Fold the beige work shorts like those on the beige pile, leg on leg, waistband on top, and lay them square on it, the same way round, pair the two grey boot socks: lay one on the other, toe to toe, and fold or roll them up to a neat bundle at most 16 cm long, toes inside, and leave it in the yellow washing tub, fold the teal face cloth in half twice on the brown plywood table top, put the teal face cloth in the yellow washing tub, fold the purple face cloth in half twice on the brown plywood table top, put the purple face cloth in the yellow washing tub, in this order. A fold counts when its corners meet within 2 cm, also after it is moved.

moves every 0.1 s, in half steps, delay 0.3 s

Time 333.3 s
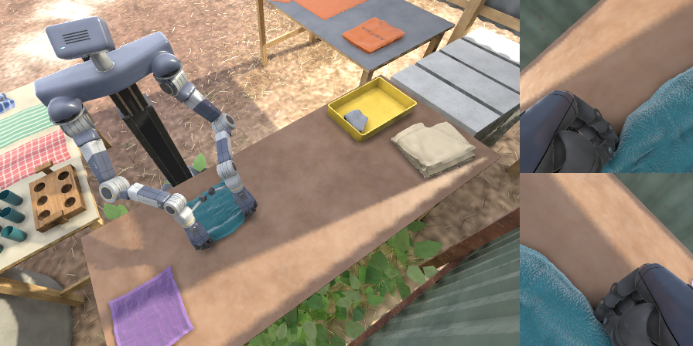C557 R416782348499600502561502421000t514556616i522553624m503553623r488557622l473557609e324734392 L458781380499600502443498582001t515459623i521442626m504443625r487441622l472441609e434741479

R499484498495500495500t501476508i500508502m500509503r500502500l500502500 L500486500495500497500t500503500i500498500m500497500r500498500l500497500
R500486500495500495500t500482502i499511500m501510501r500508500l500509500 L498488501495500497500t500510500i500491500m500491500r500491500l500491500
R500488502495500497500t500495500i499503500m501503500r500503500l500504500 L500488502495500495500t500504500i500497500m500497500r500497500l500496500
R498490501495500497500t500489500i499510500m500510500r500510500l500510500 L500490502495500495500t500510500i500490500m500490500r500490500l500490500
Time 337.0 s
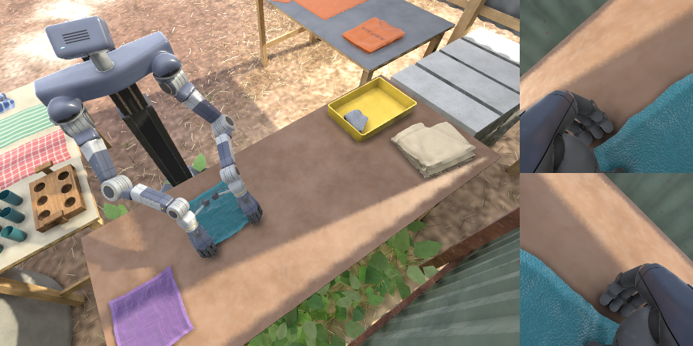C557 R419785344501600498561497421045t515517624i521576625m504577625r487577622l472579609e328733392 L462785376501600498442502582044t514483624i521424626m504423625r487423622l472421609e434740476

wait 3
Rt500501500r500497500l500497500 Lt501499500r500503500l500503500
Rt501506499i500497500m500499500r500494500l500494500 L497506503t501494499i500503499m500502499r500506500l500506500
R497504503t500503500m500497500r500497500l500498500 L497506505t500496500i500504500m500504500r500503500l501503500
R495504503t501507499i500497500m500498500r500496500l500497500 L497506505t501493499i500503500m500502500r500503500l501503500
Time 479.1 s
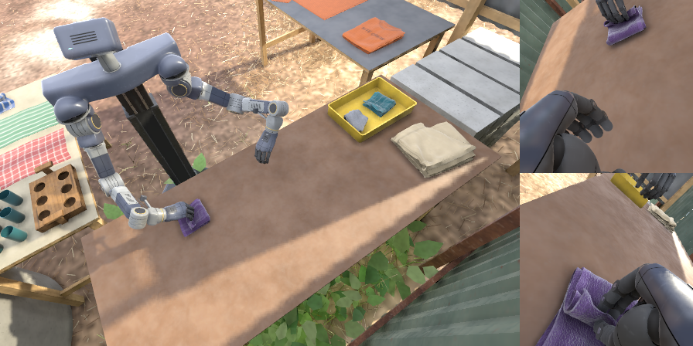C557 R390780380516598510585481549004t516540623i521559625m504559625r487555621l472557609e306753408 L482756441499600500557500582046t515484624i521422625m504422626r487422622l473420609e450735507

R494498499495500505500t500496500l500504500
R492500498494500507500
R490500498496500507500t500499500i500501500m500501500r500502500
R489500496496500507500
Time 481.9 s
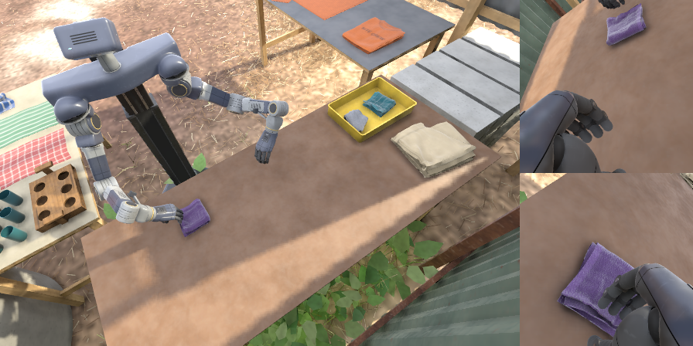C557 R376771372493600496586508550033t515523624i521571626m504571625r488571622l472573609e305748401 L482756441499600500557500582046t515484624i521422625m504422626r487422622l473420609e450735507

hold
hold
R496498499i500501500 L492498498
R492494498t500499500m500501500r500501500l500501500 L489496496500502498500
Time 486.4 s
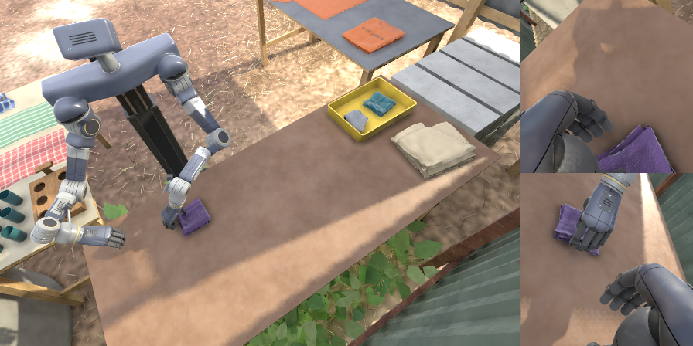C557 R330749342501600500598499517047t515516624i521578626m503578626r487579622l472580610e276736393 L380779375511599506586487549047t515484624i521422625m504422626r487422622l473420609e431736451

L501508504
L501506504
hold
L502500502
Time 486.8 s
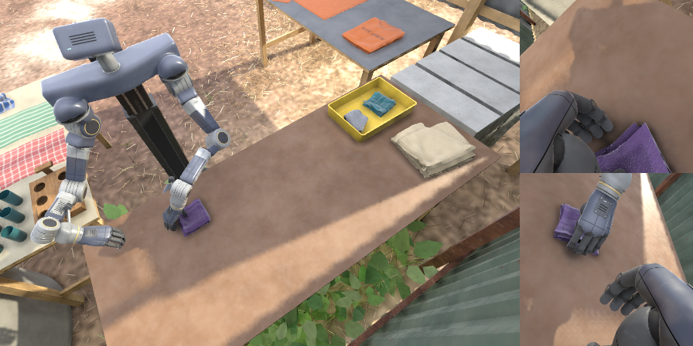C557 R330749342501600500598499517047t515516624i521578626m503578626r487579622l472580610e276736393 L380783375511599506586487549047t515484624i521422625m504422626r487422622l473420609e430737452

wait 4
R504498503 L502500502
R503498505 L503500505
R503498505
hold
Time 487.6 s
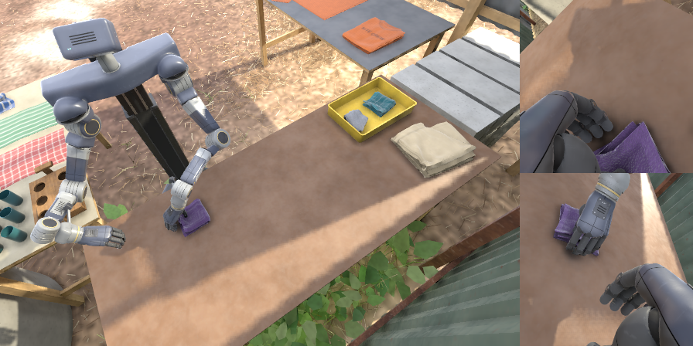C557 R330749342501600500598499517047t515516624i521578626m503578626r487579622l472580610e276736393 L380784375511599506586487549046t515484624i521422625m504422626r487422622l473420609e430737452

hold
hold
L502500502
L502504502
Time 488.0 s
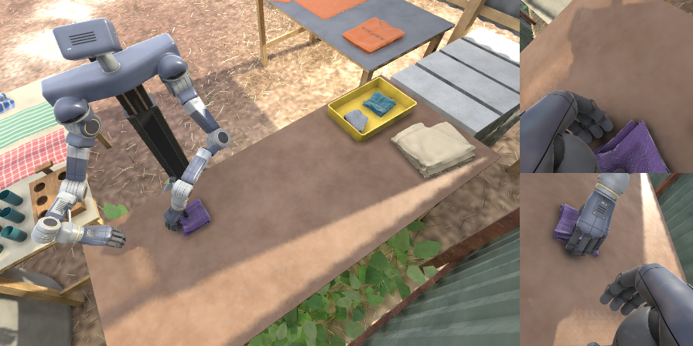C557 R330749342501600500598500517047t515516624i521578626m503578626r487579622l472580610e277736393 L381784375511599506586487549046t515484624i521422625m504422626r487422622l473420609e430738453

L502506502
L500508502t501501500
Li500499500
hold
L503508505t500497500i500501500m500501500r500507500l500506500
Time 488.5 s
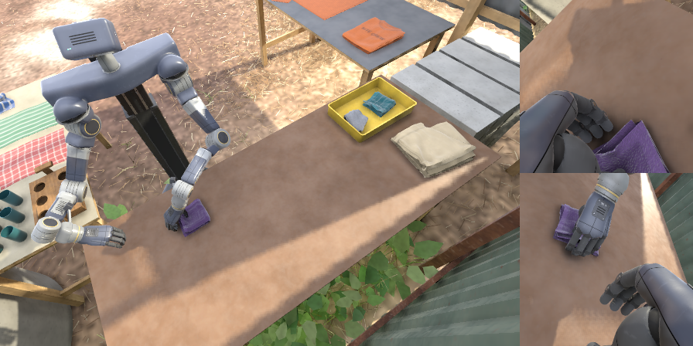C557 R330749342501600500598499517047t515516624i521578626m503578626r487579622l472580610e277736393 L380784375511599506586488549046t515484624i521423625m504423625r487422622l473420609e430738453

L505506505500500498500t501492499i500503500m500502500
L507506506503500496500t501487498i500506499m500503499l500505500
L509506508t501481497i499510499m500505499l500502500
L509506508503500496500t501487497m500505499r500502500l500503500
L507504507501500496500t501486497i500509499m500506499r500504500l500504500
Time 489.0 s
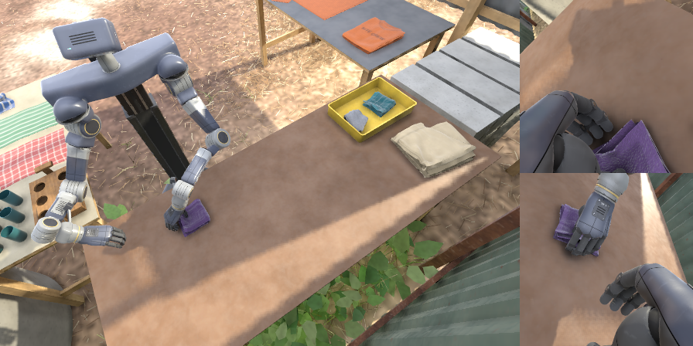C557 R330749342501600500598499517047t515516624i521578626m503578626r487579622l472580610e277736393 L381784375511599506586488549041t515480624i521424625m504424625r487428622l473425609e430738453

L505504505501500496500i500507499m500506500r500505500l500505500
L505506505501500496500t500495499r500505500l500504500
L505504505t500496499i500504500m500504500r500505500l500504500
L507506507503500496500t500500501i500502500l500504500
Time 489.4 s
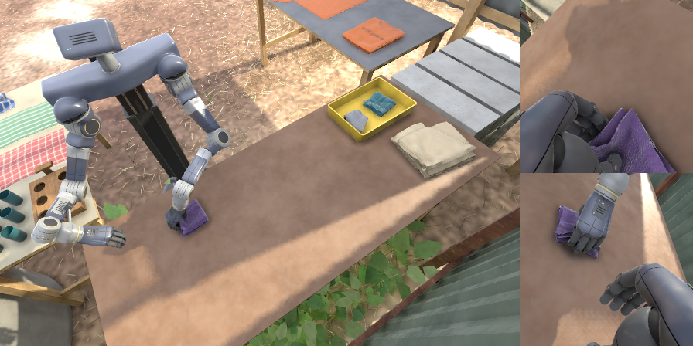C557 R330749342500600500598500517047t515516624i521578626m503578626r487579622l472580610e277736393 L382785376513599507586486549020t516466621i520433624m504430624r487430622l473428609e430738453

L509506508t500498500i500503500r500503500
L509506508t500499501m500502500r500503500l500503500
L509508508503500496500t500494499i500505499m500504500
L509508508r500502500l500502500
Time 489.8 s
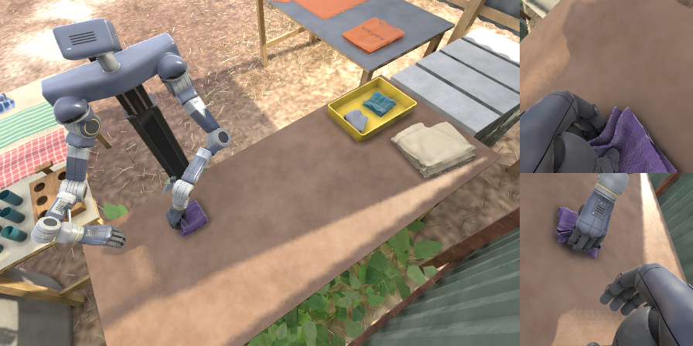C557 R330749342501600500598499517047t515516624i521578626m503578626r487579622l472580610e277736393 L383785377515599508586483549011t516462621i521437624m504435624r487436622l473434609e430737453

L509508508t500498500r500502500l500502500
Lt500501501i500503500r500502500l500502500
Lt500503501i500502500m500501500r500502500l500502500
Lt499504501i500501500
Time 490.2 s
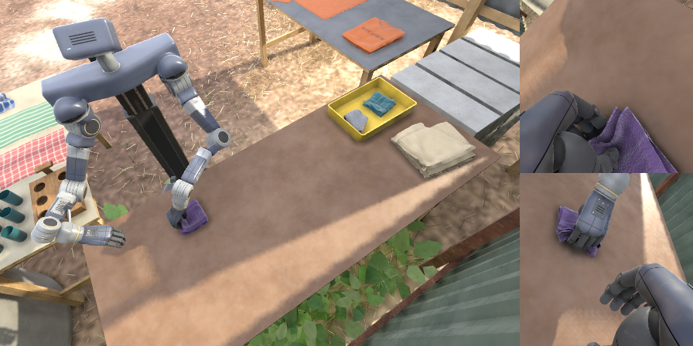C557 R330749342501600500598499517047t515516624i521578626m503578626r487579622l472580610e277736393 L384785377516598509585482549007t516460621i521438624m504437625r487439622l473437609e431737453

Lt499505501r500502500l500501500
Lt499505502i500500501
Lt499505502i500499501
hold
Ll500501500
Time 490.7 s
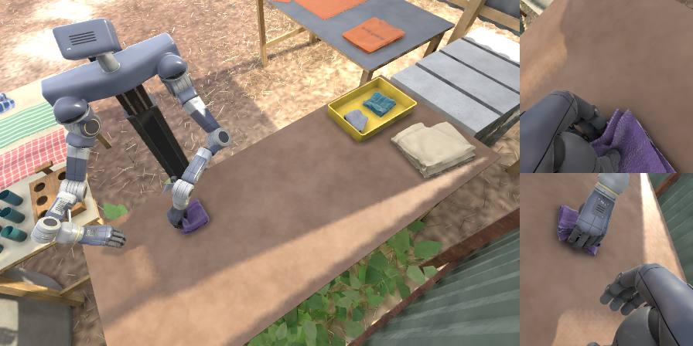C557 R330749342501600500598499517047t515516624i521578626m503578626r487579622l472580610e277736393 L384785377516598509585482549010t516464622i521439624m504437625r487442622l473440609e431737453

Lt500501500i501500500
L507510506t500498500i500502500m500502500
L507508507t500495499i500503499
L509508508t501489497i500506498m500504499
Lt501486495i500508497m500505498r500501499l500501500
L507506506
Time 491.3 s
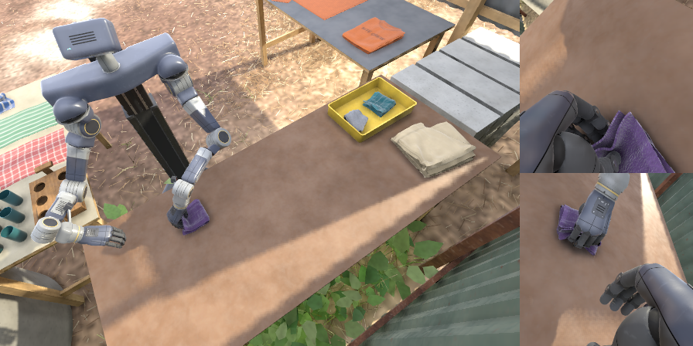C557 R330749342501600500598499517047t515516624i521578626m503578626r487579622l472580610e277736393 L385785378516598509585481549009t515463623i521440625m504438625r487442622l473441609e431737453

Li499508498r500501500
L503506505
L503506505t501488496m501504499
Li500509498m501505499r500502500l500501500
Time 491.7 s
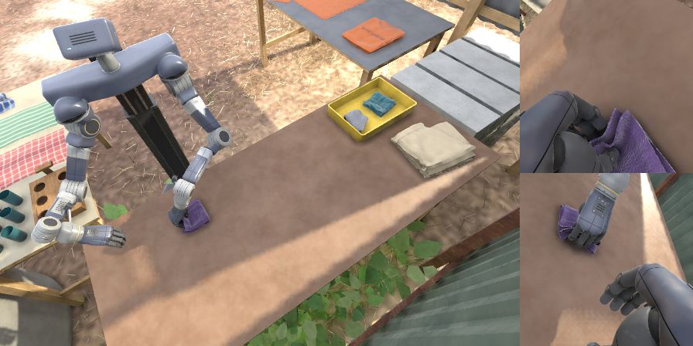C557 R330749342501600500598499517047t515516624i521578626m503578626r487579622l472580610e277736393 L386785378516598509585481549005t516460622i521440624m504440624r487443621l473441609e431737453

Li500509497
Lt502487495i500510497m500505498l500502500
Lm500505498r501502500
L503508505500500498500
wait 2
L503504505t501486495
L503498505m500505498
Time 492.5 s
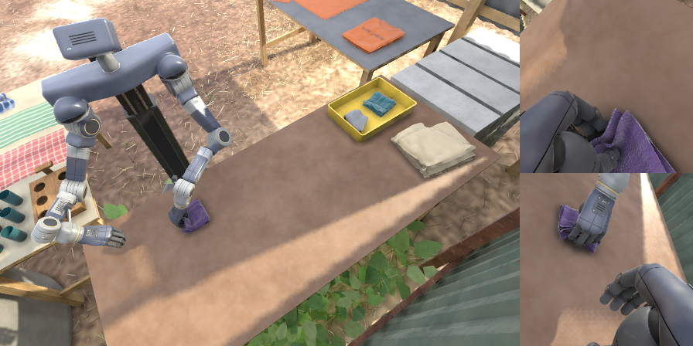C557 R330749342501600500598499517047t515516624i521578626m503578626r487579622l472580610e277736393 L385785378517598509585481549004t516460622i521441625m504441625r488445622l473444609e431737454

L505492505
L505486505i499511496l500501500
L503480505m500505498r500501499
L503474505
L505472505
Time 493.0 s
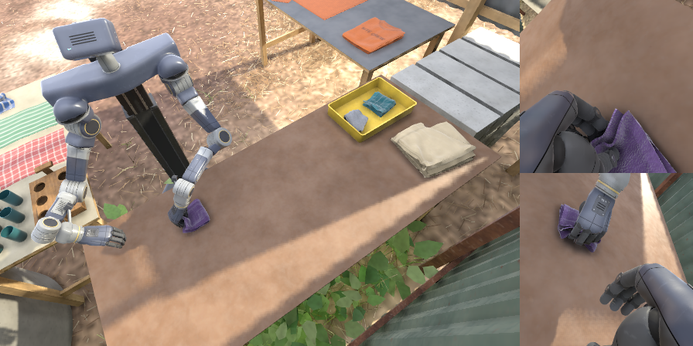C557 R330749342501600500598499517047t515516624i521578626m503578626r487579622l472580610e277736393 L386784378517598509585481549004t516460623i521441625m504441625r488445622l473444609e432737454

L507474506m501505498
L507478506
L507482506
L503490505
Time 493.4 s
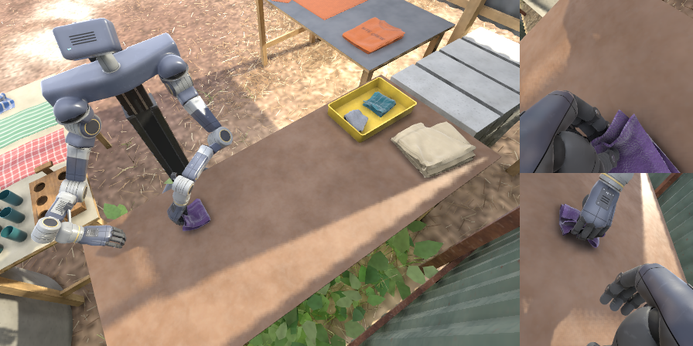C557 R330749342501600500598499517047t515516624i521578626m503578626r487579622l472580610e277736393 L387778379517598509585480549004t516460623i521441625m504441625r488446621l473445609e433736453

hold
hold
hold
hold
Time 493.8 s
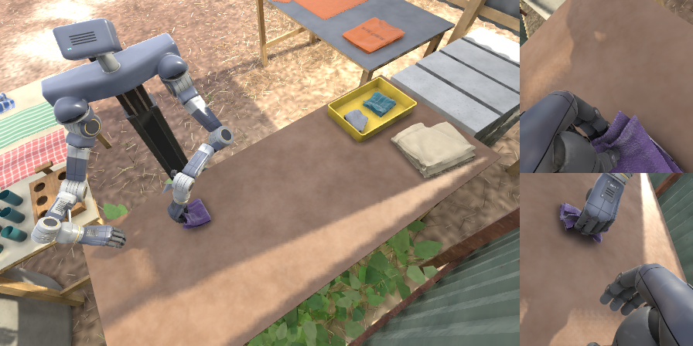C557 R330749342501600500598499517047t515516624i521578626m503578626r487579622l472580610e277736393 L388776379517598509585480549004t516460623i521441625m504441625r488446621l473445609e434735453

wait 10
L502494502
L503490505
L507484506
L509478506
L511474506
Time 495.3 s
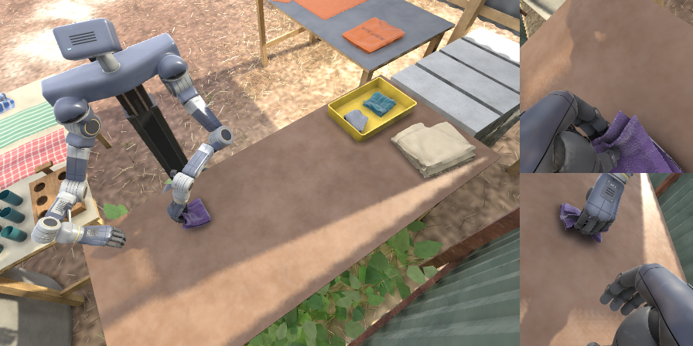C557 R330749342501600500598499517047t515516624i521578626m503578626r487579622l472580610e277736393 L388775379517598509585480549004t516460623i521441625m504441625r488446621l473445609e434735453

L511472508
L511472508
L511472506
L511470508
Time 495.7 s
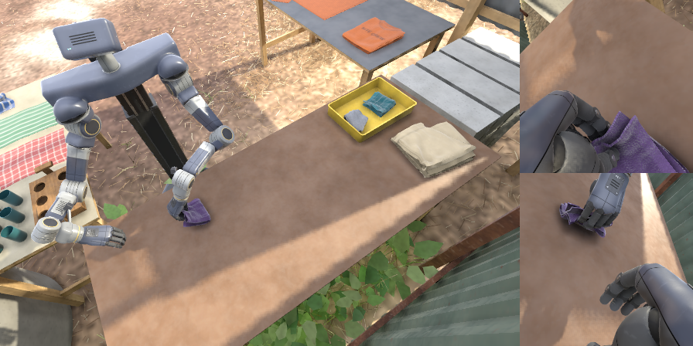C557 R330749342501600500598499517047t515516624i521578626m503578626r487579622l472580610e277736393 L390770381517598509585481549004t516460623i521441625m504441625r488446621l473445609e436734453

L511470508
L511472506502498498500e512482492
L509472506503498496500
L509472508503500496500
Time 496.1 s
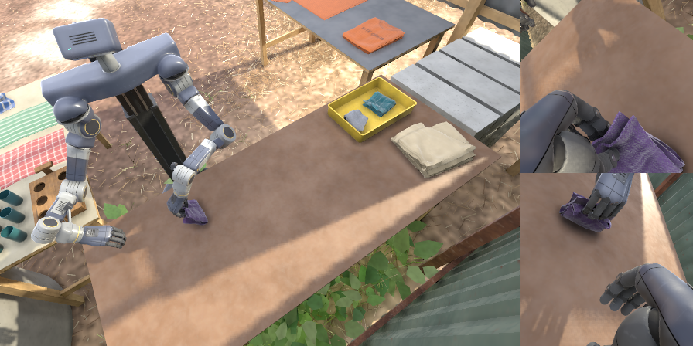C557 R330749342501600500598499517047t515516624i521578626m503578626r487579622l472580610e277736393 L392763382517598509585481549004t516460623i521441625m504441625r488446621l473445609e438732453

L509472508503498496500
L511472508
L509476506
L505482505500500498500
